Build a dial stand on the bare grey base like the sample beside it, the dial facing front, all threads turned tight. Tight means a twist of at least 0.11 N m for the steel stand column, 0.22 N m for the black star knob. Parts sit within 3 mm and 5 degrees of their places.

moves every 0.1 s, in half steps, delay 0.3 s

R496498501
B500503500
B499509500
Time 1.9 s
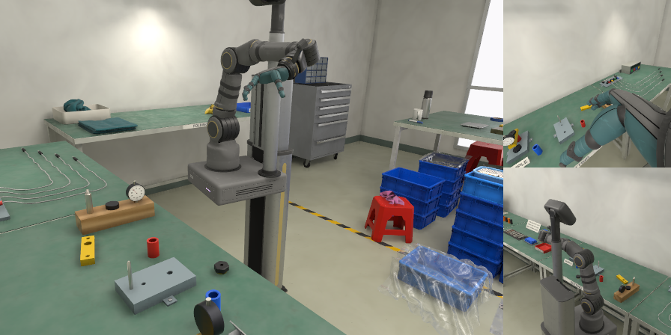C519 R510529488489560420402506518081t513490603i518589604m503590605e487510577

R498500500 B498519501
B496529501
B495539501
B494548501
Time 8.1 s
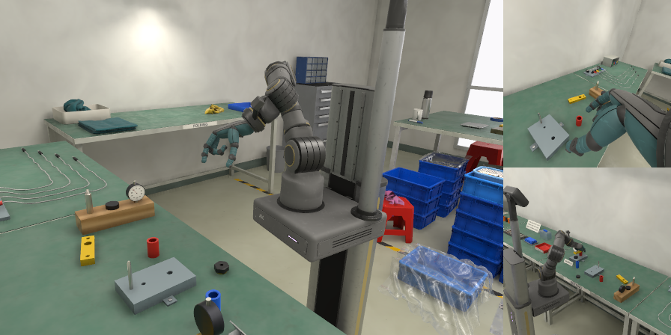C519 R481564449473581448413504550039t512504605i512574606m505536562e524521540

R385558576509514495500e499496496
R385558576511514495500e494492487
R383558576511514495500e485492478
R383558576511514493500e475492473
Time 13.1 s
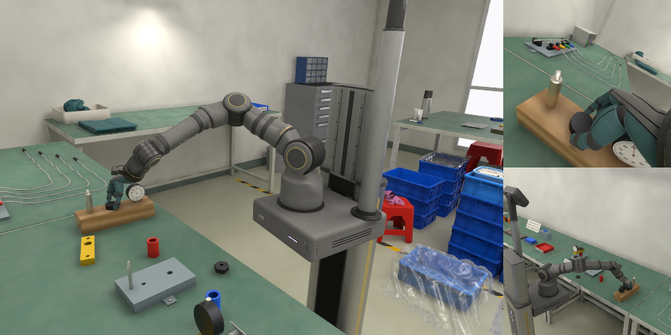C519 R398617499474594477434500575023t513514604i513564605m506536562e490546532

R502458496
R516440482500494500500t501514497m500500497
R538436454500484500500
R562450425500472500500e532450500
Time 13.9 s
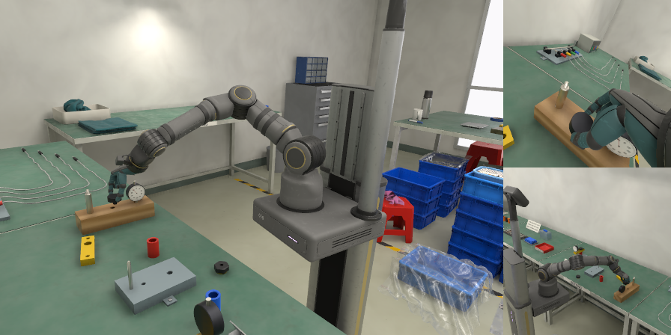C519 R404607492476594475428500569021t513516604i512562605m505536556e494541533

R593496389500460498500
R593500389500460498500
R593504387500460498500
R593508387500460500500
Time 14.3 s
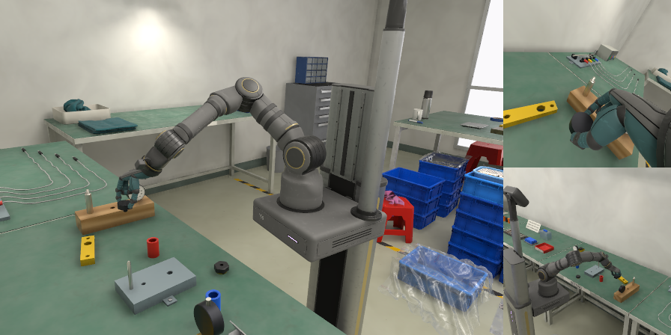C519 R418605474481594471415499553022t513516604i512562605m505537554e498535532

R591512389500460500500
R591516389500460500500
R591518391500460500500
R588520394500460498500
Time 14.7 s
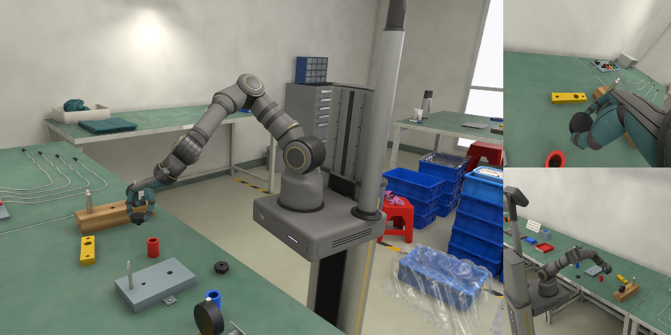C519 R433606457488594468406499533022t513516604i512562605m505538553e499532529

R583520400498462498500
R572520410498468498500
R562524423498472500500
R546530443500480500500
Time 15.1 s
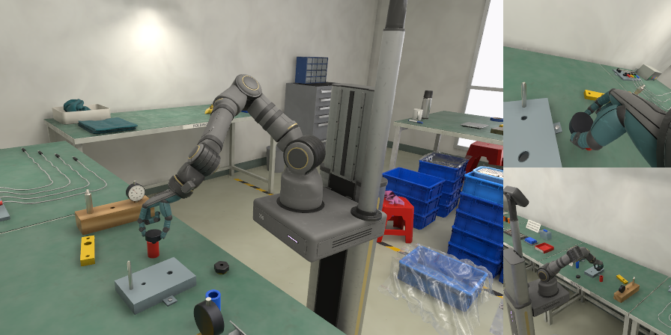C519 R447609439495594467401499512022t513516604i512562605m505538553e496532523

R528538467
R512536485500494500500
hold
hold
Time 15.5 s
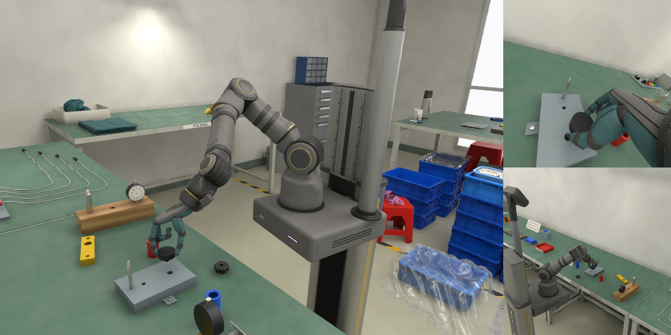C519 R457613428500594466400500498022t513516604i512562605m505538553e493534517

hold
R500500500
hold
hold
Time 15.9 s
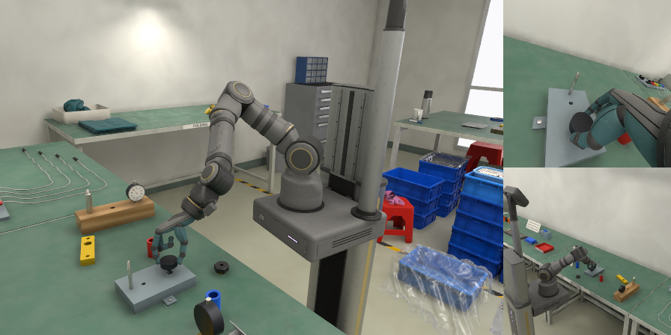C519 R458617426501594466400500496022t513516604i512562605m505538553e490536514

R500500500t500514497i502486497
R502504500
R502508500
R502512500
R500512500
R500514500
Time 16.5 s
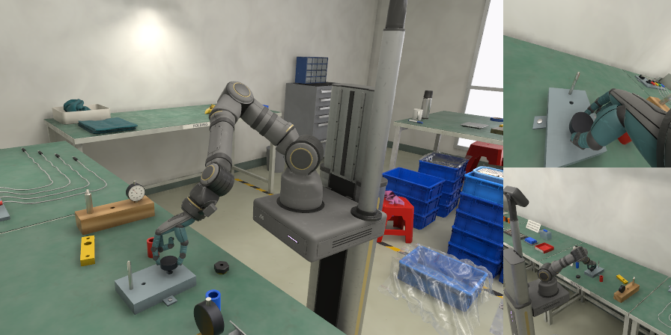C519 R458618426501594466400500496022t512516604i512562605m505538553e490536514

R500514500
R500514500
R500512500
R500510502
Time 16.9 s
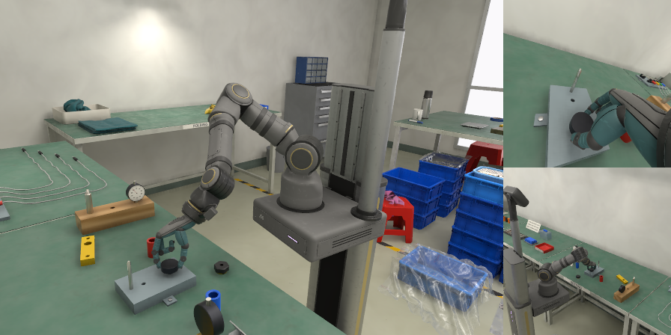C519 R458620426501594466400500496022t512516604i512562605m505538553e489538514

hold
hold
hold
R500500500
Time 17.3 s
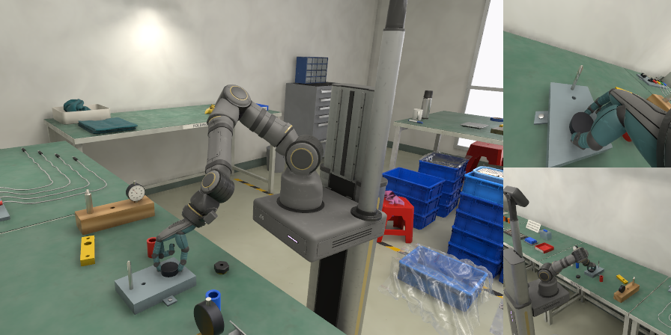C519 R458622426501594466400500496022t512516604i513562605m505538553e489539513

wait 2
Rt501507499i501493499
R500498500t501500500i500499500
Rt500499500i500501500
Rt500498500i500501500
Rt500498500i500502500
Rt500497500i500502500
Rt500494500i500506500m500499503
Rm500500505
Rt501497500m500500505
Rm500500505
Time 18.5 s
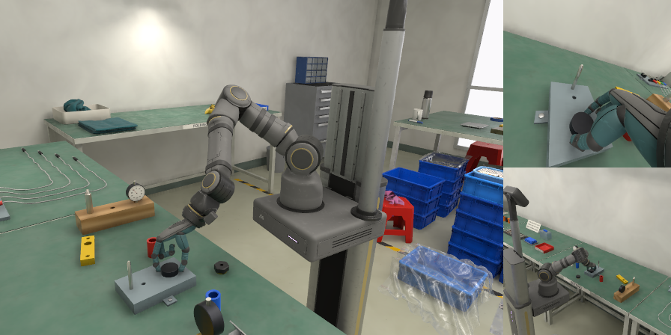C519 R458622426501594466400500496027t512513604i512566605m505538553e488539513

R498500502t501499500m500500504
Rm500500503
Rm500500502
hold
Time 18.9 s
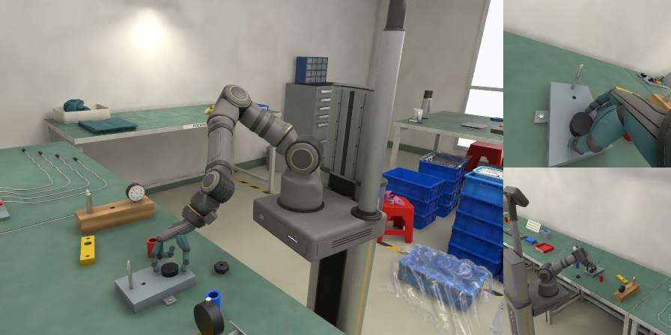C519 R458622426501594466400500496033t512508604i512571605m505537559e488539513

hold
R501474510
R500446518
R499410524e545450540
R499388524e555446545
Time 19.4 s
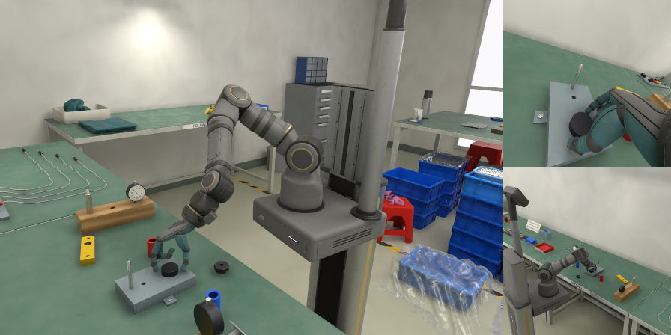C519 R458622426501594466400500496034t513508604i512571605m505537562e488539513

R499374520e559448546
R500372516e555456541
R501378510
R499390508
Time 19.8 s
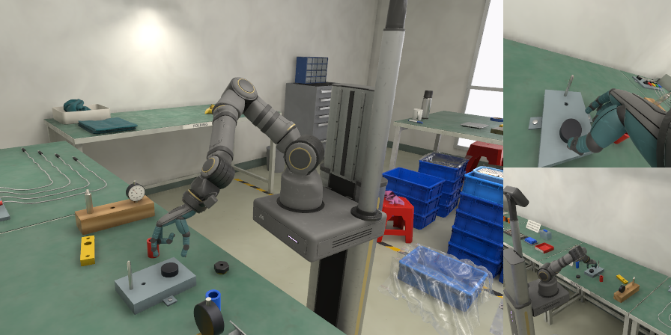C519 R458611429501594466400500496034t513508604i512571605m505537562e494533518

R499404506
R499420506
R499446504
hold
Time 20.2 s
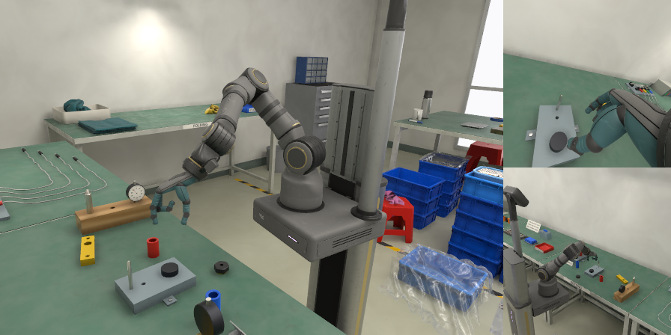C519 R458592432501594466400500496034t513507604i512571605m505537562e502527524

hold
hold
hold
hold
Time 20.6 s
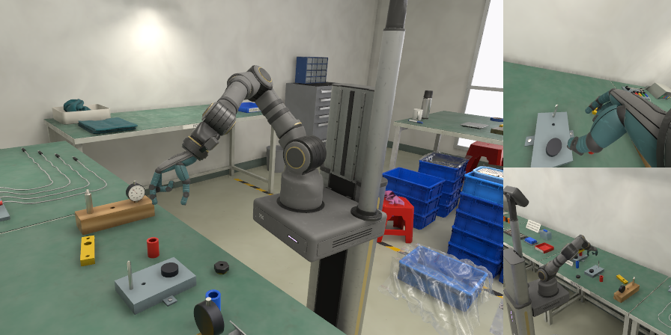C519 R458582432501594466400500496034t513508604i512571605m505537562e505525526

R496496501
R487486504497502506500
R474472513496504512500
R459454521494508519500e529484510
R446434529493510525500e541476511
R437416538494510533500e555468509
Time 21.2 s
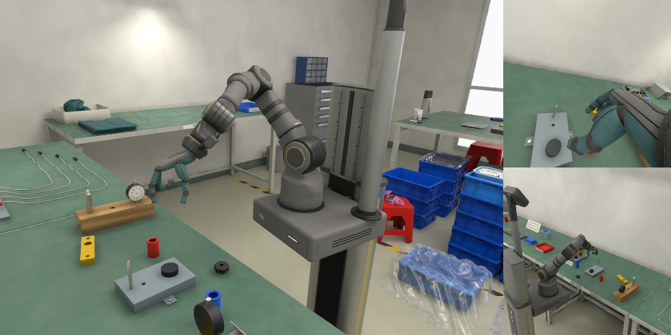C519 R458581432501594466400499496034t513508604i512571605m505537562e505525526

R430402545495512542500e566462506
R426390555498512548500e577460500
R426384559503512553500e584458491
R430382560509510554500e588456477
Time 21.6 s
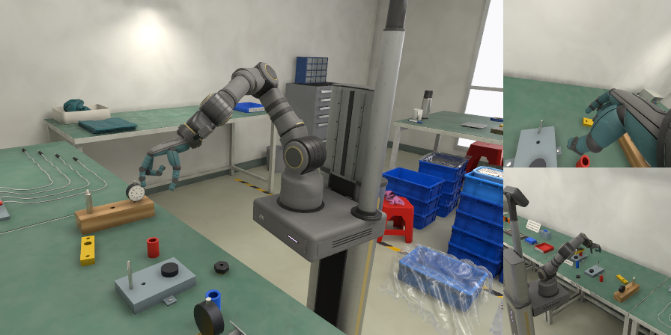C519 R450572436488592463401487501034t513508604i512571605m505537562e510522528

R436386558515508554500e588458461
R441398553524504551500e583460446
R444414545530502548500e575466431
R443430533535498545500e561472417
